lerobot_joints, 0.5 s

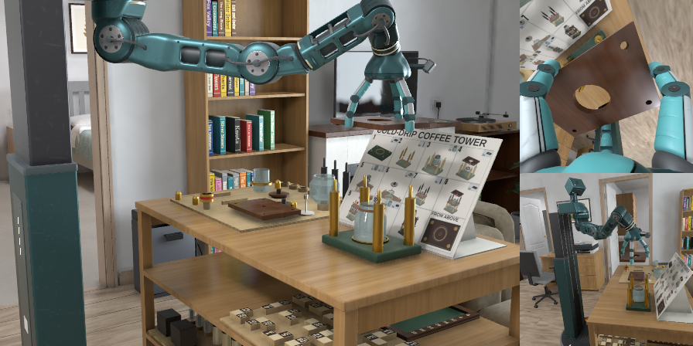R joints 45 75 45 40 -104 121, 552 -380 1133, 1 0 -100, -87 -49 0, 142, tips 0 -82 153, 65 37 155, -70 41 153. Torso joints 682. Base. Camera -385 -1480 1273, 48 86 -18, 87 -49 -1
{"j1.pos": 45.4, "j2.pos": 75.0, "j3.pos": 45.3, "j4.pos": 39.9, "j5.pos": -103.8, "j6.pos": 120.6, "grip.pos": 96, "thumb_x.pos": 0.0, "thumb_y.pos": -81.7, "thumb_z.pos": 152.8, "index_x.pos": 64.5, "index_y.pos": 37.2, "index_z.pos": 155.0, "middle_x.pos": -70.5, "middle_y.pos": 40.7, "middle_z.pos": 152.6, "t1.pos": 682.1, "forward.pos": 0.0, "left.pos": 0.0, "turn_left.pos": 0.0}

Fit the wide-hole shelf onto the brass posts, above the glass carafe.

{"j1.pos": 45.8, "j2.pos": 75.2, "j3.pos": 45.2, "j4.pos": 40.2, "j5.pos": -103.9, "j6.pos": 120.4, "grip.pos": 86, "thumb_x.pos": -3.0, "thumb_y.pos": -60.7, "thumb_z.pos": 156.9, "index_x.pos": 52.5, "index_y.pos": 29.2, "index_z.pos": 156.9, "middle_x.pos": -48.5, "middle_y.pos": 15.7, "middle_z.pos": 157.6, "t1.pos": 682.1, "forward.pos": 0.9, "left.pos": 0.0, "turn_left.pos": 4.7}
